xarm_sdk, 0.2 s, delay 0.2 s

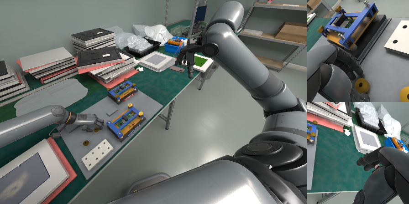R 505 -291 334, 0 0 -100, 100 0 0, 96, tips 17 -13 122, 29 106 123, 6 107 125, -18 107 121. L 495 227 30, 1 0 -100, -13 99 0, 38, tips 16 -20 124, 26 -74 125, 6 -74 125, -13 -40 66. Base. Camera 125 -23 597, 63 -19 -75, -29 -96 0
right.set_servo_cartesian([504.6, -291.4, 333.9, -180.0, 0.0, 90.0])
right.set_gripper_position(850)
right.move_thumb(16.8, -12.7, 121.9)
right.move_index(29.1, 106.0, 123.5)
right.move_middle(5.6, 107.0, 124.6)
right.move_ring(-18.0, 106.8, 121.1)
left.set_servo_cartesian([494.5, 226.9, 30.4, -179.9, 0.4, -172.7])
left.set_gripper_position(335)
left.move_thumb(16.3, -19.8, 123.8)
left.move_index(26.0, -73.9, 124.5)
left.move_middle(5.6, -74.3, 124.7)
left.move_ring(-13.1, -40.3, 66.4)
base.move(0.0, 0.0, 0.0)

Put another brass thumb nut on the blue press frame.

right.set_servo_cartesian([504.4, -291.6, 334.0, -180.0, 0.0, 90.0])
left.set_servo_cartesian([494.0, 226.1, 28.4, -179.9, 0.4, -172.7])
left.set_gripper_position(325)
left.move_thumb(16.8, -21.2, 123.8)
left.move_index(26.0, -72.8, 124.5)
left.move_middle(5.6, -72.8, 124.7)
left.move_ring(-13.4, -40.9, 65.8)
